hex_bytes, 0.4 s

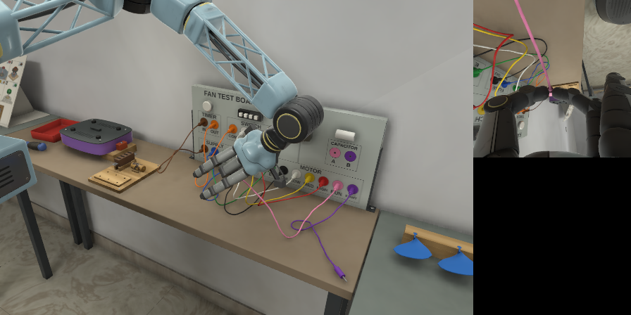R 1 448 786, -48 75 46, -76 -8 -65, 4, tips 0 -18 159, 30 107 171, 0 10 161, -30 95 177. Camera 601, 1 45 89, 100 -2 0

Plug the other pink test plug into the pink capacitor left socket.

8E06915F6AC57DCA38FFF8008347D48008008008007B37AD8007F17FF
